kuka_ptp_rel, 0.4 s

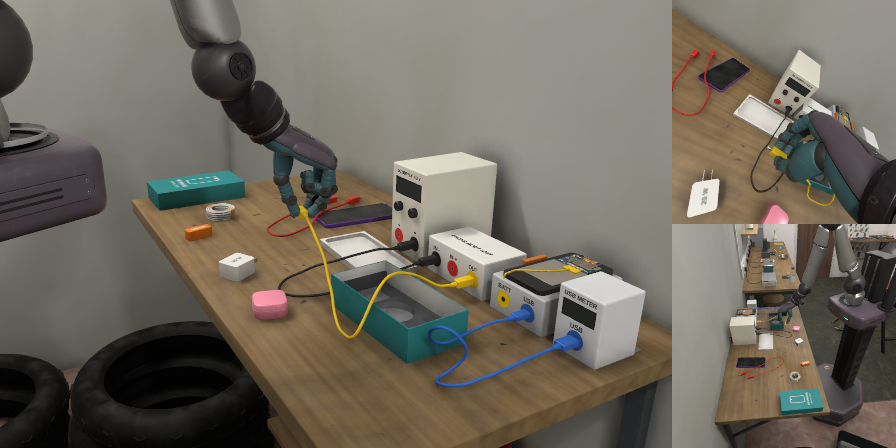R joints 28 30 -4 135 -25 -24 24, 404 -153 118, 5 10 -99, 90 -44 0, 7, tips 14 35 124, 24 57 125, 6 56 125, -10 40 60, -21 40 54. Torso joints 791. Base. Camera -229 -730 408, 73 59 -35, 63 -78 0

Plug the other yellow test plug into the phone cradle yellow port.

PTP_REL {A1 -1.27, A2 1.17, A3 -7.02, A4 -3.87, A5 16.75, A6 3.60, A7 6.37}
GRIP(0.0)
SET_ring({ring_x 0.1, ring_y 0.8, ring_z -1.6})
SET_little({little_x -0.3, little_y 0.8, little_z -1.1})
